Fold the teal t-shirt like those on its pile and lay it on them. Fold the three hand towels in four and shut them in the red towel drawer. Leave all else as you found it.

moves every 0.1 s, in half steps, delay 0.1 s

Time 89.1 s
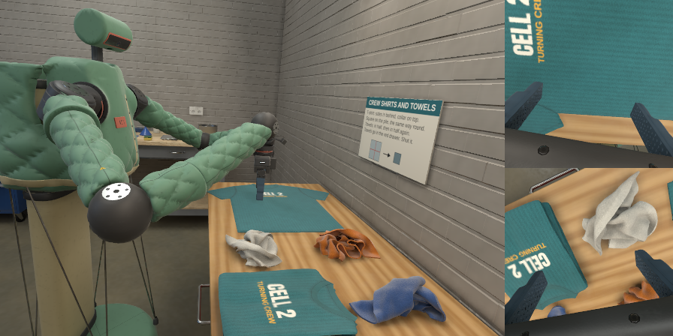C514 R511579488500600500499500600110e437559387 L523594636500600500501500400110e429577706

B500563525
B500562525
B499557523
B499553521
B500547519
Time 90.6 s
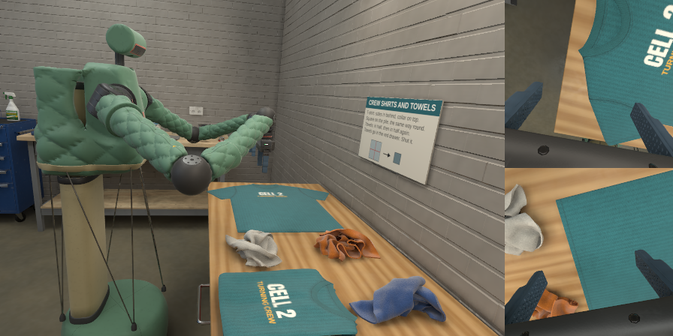C514 R515579566500600500485500599110e457559460 L505594714500600500515500401110e400577773

R501522492500514500495e499486492 L493512497500516500495e505488503
R505546481500530500489e489486482 L489528492500530500489e498472514
R508558474500538500500 L488534490500536500500e499464518
R506556477500538500494 L488532490500538500495e499468516
R505556479500538500500 L489534492500538500500e499484508
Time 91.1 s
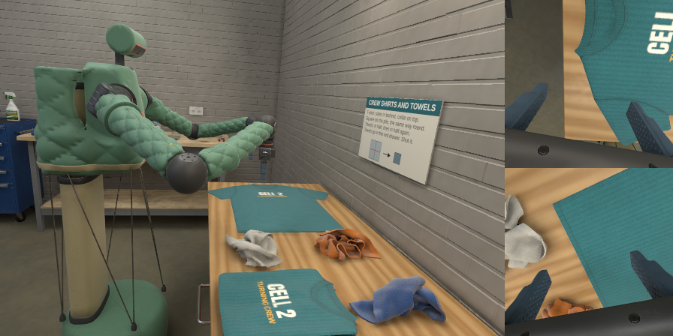C514 R517588563499600500505501600093e455557456 L503600713499600500495500400094e398572777

R507552479500538498495 L489534492500538498494
R505552481500536498500 L491534491500536500500
R505550483502536500494 L491532493500536500495
R504550485502536500500 L491534493500536500500
R506546485500538498495 L491532493500536500494
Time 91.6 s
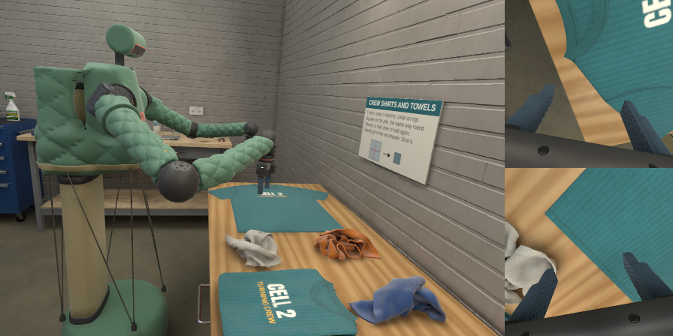C514 R519603558499600500538500592082e449563453 L501610711500600500462500408083e396570779

R504546485500538500500 L491532493500538500500
R504544485500536500495 L491532495500536500495
R502544488500536500500 L493534495500536500500
R502542489500536498494 L495532495498536498494
R502544489500538498500 L493534495500538500500
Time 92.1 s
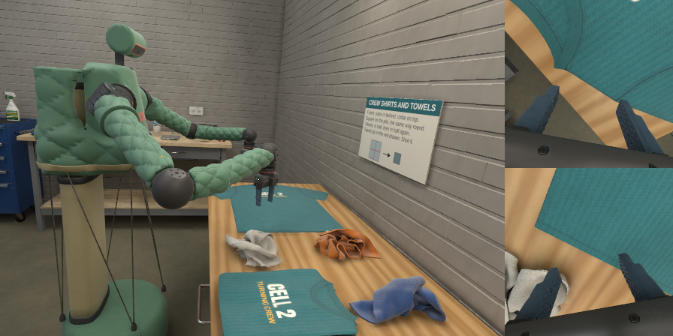C514 R520615554500600500567500574066e446568452 L500619709500600500433500426066e394572779

R502540489500536500495 L493530497500536500495
R501540492500536500500 L495530497500536500500
R501540494500538500494 L493532497500538500494
R499540496500538500500 L495532497500538498500
R499538496500538500495 L496532499500538498495
